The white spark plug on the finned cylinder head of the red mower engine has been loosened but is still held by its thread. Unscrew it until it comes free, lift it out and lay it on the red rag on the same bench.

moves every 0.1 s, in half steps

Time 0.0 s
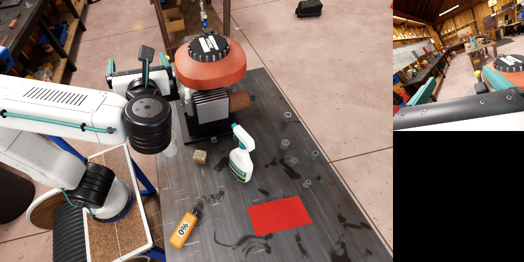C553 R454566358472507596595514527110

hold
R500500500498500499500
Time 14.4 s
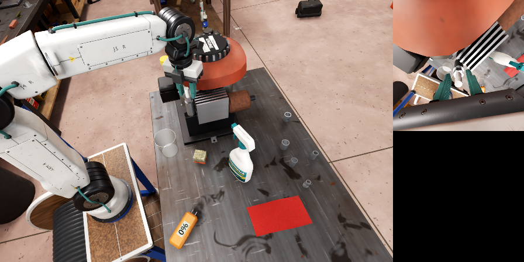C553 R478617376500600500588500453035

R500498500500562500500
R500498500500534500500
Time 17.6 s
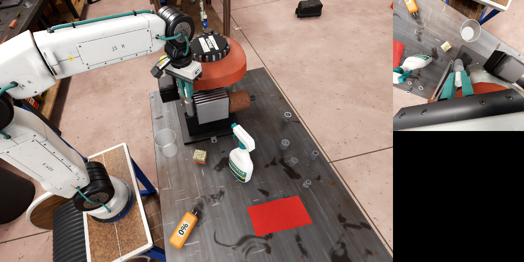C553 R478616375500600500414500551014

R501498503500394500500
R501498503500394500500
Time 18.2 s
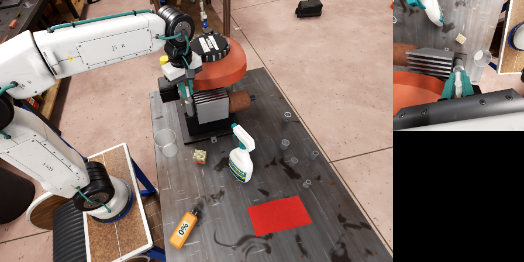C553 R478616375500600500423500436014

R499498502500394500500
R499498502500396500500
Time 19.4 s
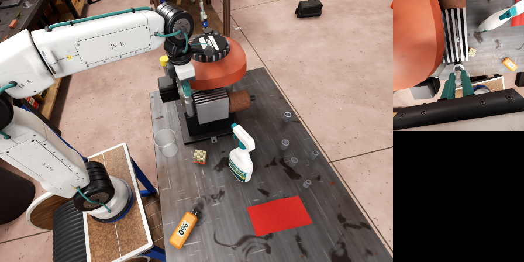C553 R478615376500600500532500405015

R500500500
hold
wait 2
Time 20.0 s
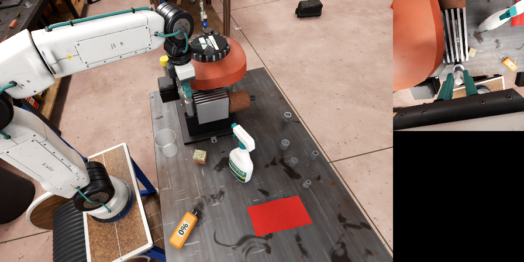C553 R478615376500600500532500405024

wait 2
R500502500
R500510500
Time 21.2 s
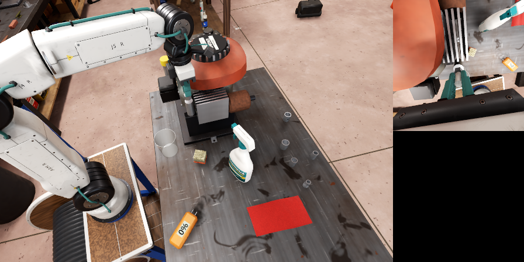C553 R478615376500600500532500405014

hold
hold
R500492500
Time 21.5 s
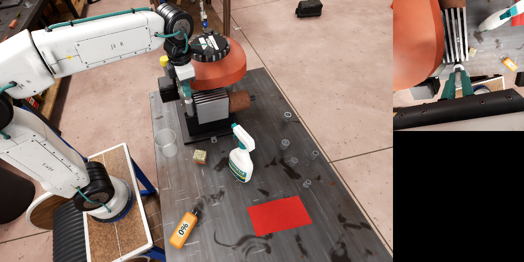C553 R478615376500600500532500405014

R500482500
R500468500
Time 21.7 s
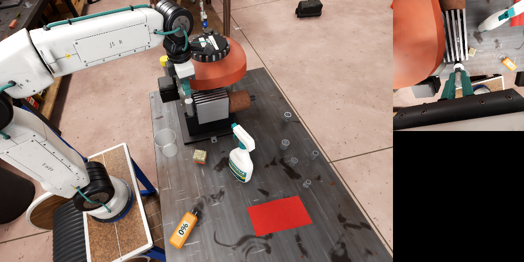C553 R478612376500600500532500405014

R503456499503500499500
R510450491502502494500
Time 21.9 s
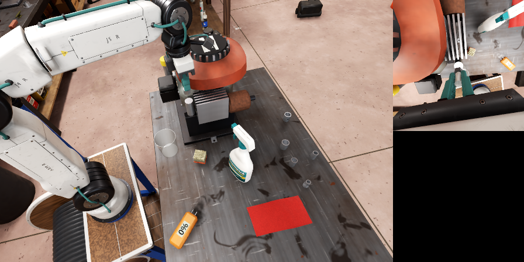C553 R479607375501600501532500405014

R520450479501506490500
R539462458504510482500
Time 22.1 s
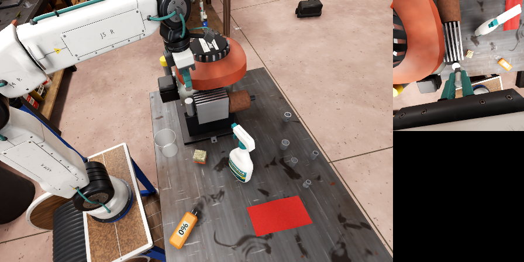C553 R482602372506600501529500404014

R558476440506516475500
R566486429506518470500
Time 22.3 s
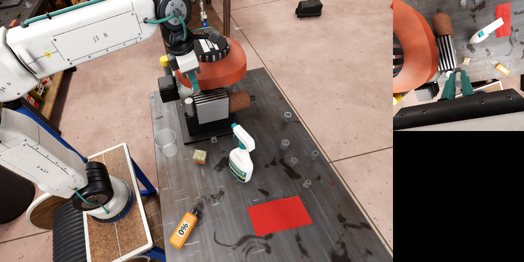C553 R489600365516599504523500403014

R572494425505518468500
R576496420503518467500
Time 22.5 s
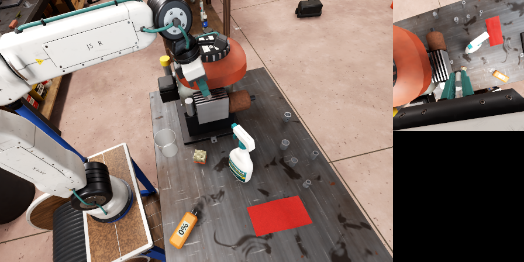C553 R497599356528596504516499401014

R577498416501518466500
R578496414501516465500
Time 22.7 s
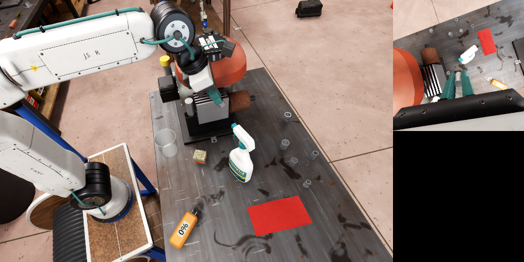C553 R505599347541591502509498400014

R578496414500516464500
R576496414496514467500
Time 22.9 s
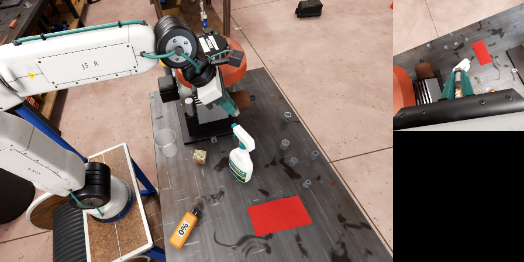C553 R514598337552585499503497400014

R576496414496514469500
R576500414495514477500
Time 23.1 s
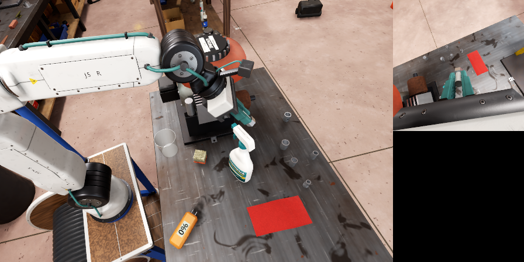C553 R522598328561579495498496400014

R574504413492514485500
R572512412489512488500
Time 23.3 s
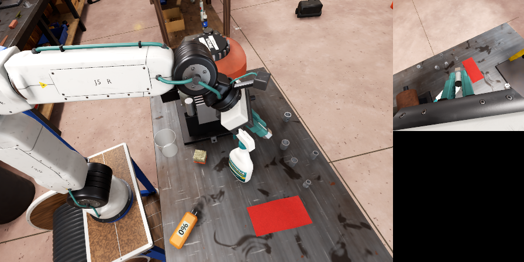C553 R530598318564576490492493401014

R569522416491510490500
R567536419490510492500
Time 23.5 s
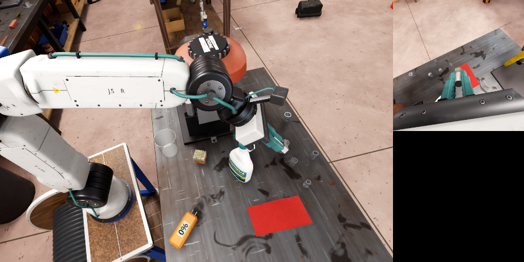C553 R538601309566574485488490401014

R562550424489508494500
R553568436492502493500
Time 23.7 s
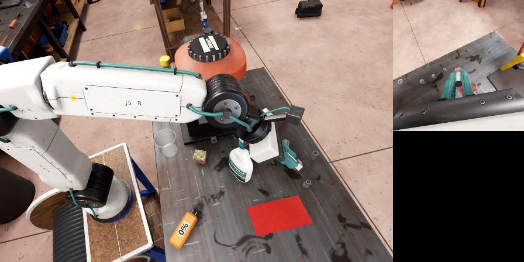C553 R545607301567572481486487402014

R546582446492498491500
R537594460493494489500
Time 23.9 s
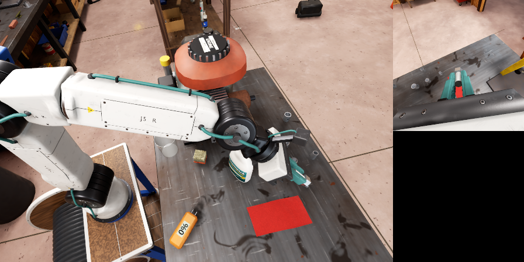C553 R549617295570569480487484402014

R528600474496490488500
R517604487498486487500
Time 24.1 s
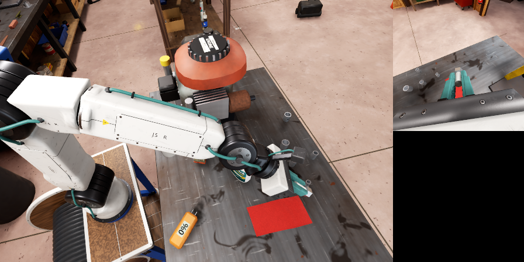C553 R552628293574565482490484402014

R508606494500484487500
R504606499501482485500
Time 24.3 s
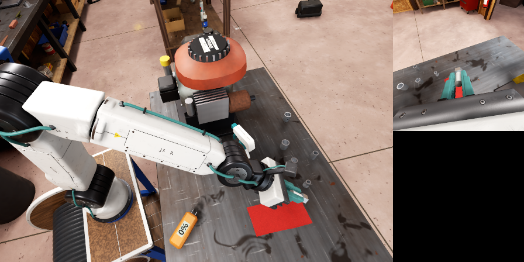C553 R553640292578561487496484401014

R504606501505482485500
R502606507508482482500
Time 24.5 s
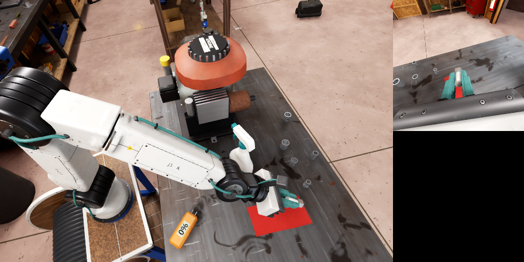C553 R553652293582557494502487401014

R502604507510482482500
R503596505511484485500
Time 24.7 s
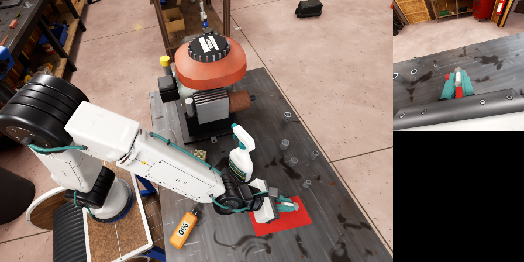C553 R554664293586551502508490401014

R501588504511486485500
R501572504510490489500
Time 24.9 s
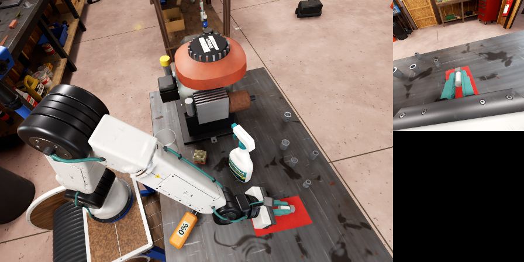C553 R554673294588546508512494401014

R499556502508494494500
R499536502505498497500
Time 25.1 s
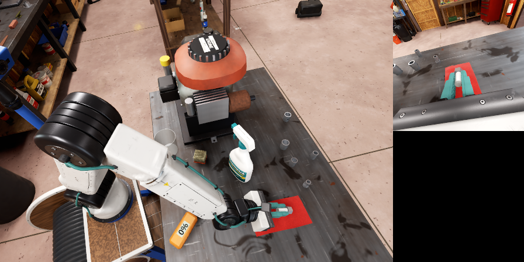C553 R554679294589545511514497401014

R500522500504500499500
R500510500
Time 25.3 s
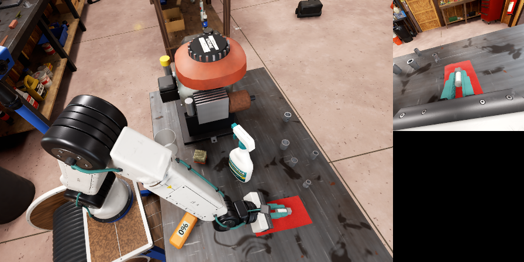C553 R554681294589544512514498401014

hold
hold
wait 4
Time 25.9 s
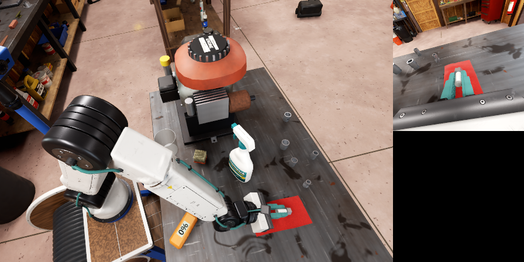C553 R554681294589544512514498401014

R500504500
R500510500
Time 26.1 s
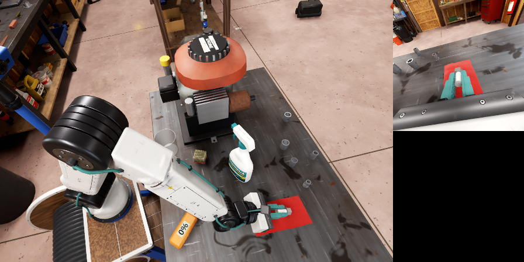C553 R554681294589544512514498401014

R500516500503498499500
R500520500
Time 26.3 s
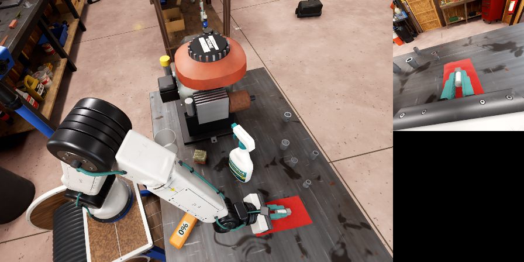C553 R554683294589544513515499401014

R500522500504500501500
R499518502
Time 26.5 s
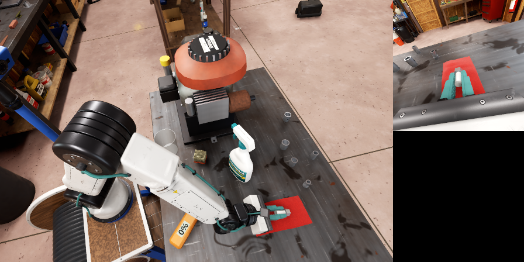C553 R554686294589544513514500401014

R500516500502500501500
R500512500
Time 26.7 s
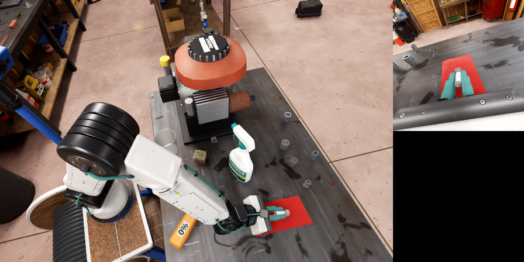C553 R554687294589544513515501401014

R500506500
hold
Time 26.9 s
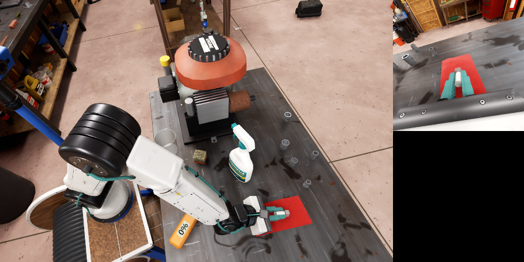C553 R554688294589544513515501401014

hold
R499500502501500498526
hold
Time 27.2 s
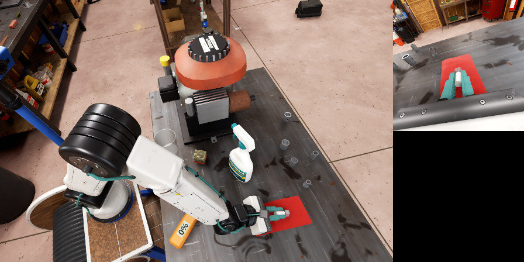C553 R554688294589544513515501401014

R500500500
hold
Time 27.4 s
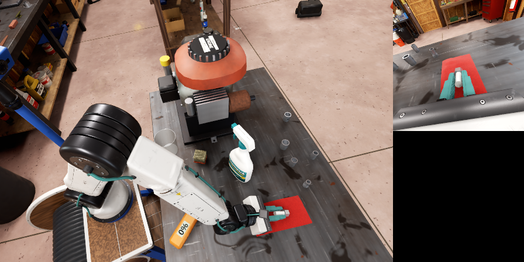C553 R554688294589543514515501401032

hold
hold
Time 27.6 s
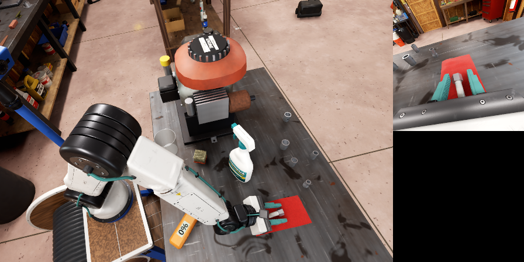C553 R554688294589543514515501401040

R498498499
R498492499
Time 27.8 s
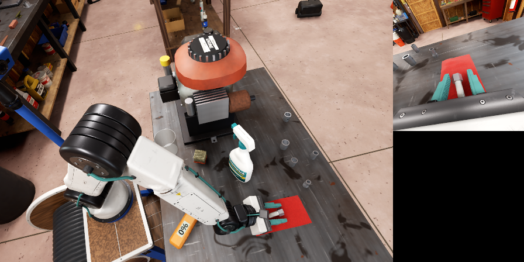C553 R554688294589543514515501401040

R498484499497500501500
R496472501497502503500
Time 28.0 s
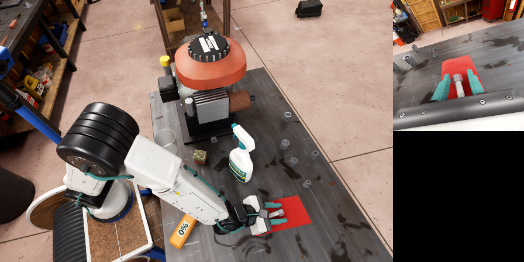C553 R553686294589544513515500401040

R491462501496504507500
R487456500491506514500
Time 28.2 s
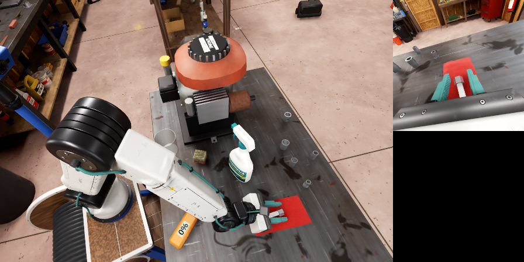C553 R553682294588546511513499401040

R484454499489508521500
R477450499487512525500
